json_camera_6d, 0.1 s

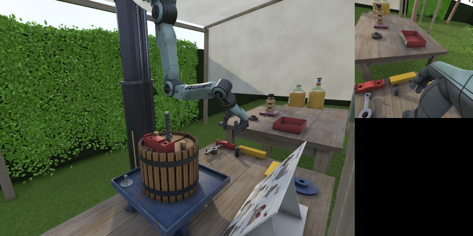R 295 54 923, -12 81 57, 99 8 10, 54, tips 20 20 148, 31 93 150, 8 93 150, -13 48 79. Base. Camera 519, -3 -97 -26
{"arm": {"position": [0.295, 0.054, 0.923], "rotation": [-0.037, -0.581, 0.813, 0.992, 0.075, 0.099], "gripper": 0.054, "thumb": [0.020, 0.020, 0.148], "index": [0.031, 0.093, 0.150], "middle": [0.008, 0.093, 0.150], "ring": [-0.013, 0.048, 0.079]}, "base": [0.000, 0.000, 0.000]}

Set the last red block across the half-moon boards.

{"arm": {"position": [0.311, 0.056, 0.956], "rotation": [-0.180, -0.608, 0.774, 0.974, 0.000, 0.226], "gripper": 0.054, "thumb": [0.020, 0.020, 0.148], "index": [0.031, 0.093, 0.150], "middle": [0.008, 0.093, 0.150], "ring": [-0.013, 0.049, 0.079]}, "base": [0.000, 0.000, 0.000]}
